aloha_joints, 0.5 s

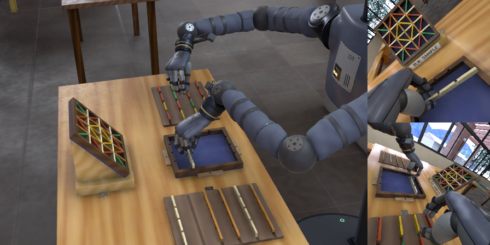R joints 51 68 -52 86 124 -60 -51, 540 -319 96, 0 34 -94, 57 77 28, 23, tips 15 28 124, 24 66 125, 6 67 125, -10 40 66, -22 39 59. L joints 66 11 -75 89 29 -86 71, 589 -36 40, 3 1 -100, -100 1 -3, 2, tips 14 -37 124, 23 -55 125, 7 -54 126, -10 -43 57, -22 -42 53. Torso joints 623. Base. Camera 832 1222 929, -16 -84 -53, -98 20 -3
[1.151, 0.189, -1.314, 1.546, 0.511, -1.506, 1.235, 0.02, 0.014, -0.037, 0.124, 0.023, -0.055, 0.125, 0.007, -0.054, 0.126, -0.010, -0.043, 0.057, -0.022, -0.042, 0.053, 0.898, 1.187, -0.900, 1.499, 2.158, -1.055, -0.883, 0.24, 0.015, 0.028, 0.124, 0.024, 0.066, 0.125, 0.006, 0.067, 0.125, -0.010, 0.040, 0.066, -0.022, 0.039, 0.059, 0.623, 0.000, 0.000, 0.000]

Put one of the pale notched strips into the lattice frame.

[1.146, 0.188, -1.317, 1.541, 0.507, -1.500, 1.235, 0.00, 0.014, -0.044, 0.122, 0.023, -0.052, 0.124, 0.006, -0.049, 0.123, -0.010, -0.043, 0.057, -0.022, -0.041, 0.053, 0.898, 1.187, -0.900, 1.498, 2.158, -1.055, -0.883, 0.25, 0.015, 0.028, 0.124, 0.024, 0.066, 0.125, 0.006, 0.067, 0.125, -0.010, 0.040, 0.066, -0.021, 0.039, 0.060, 0.623, 0.000, 0.000, 0.001]
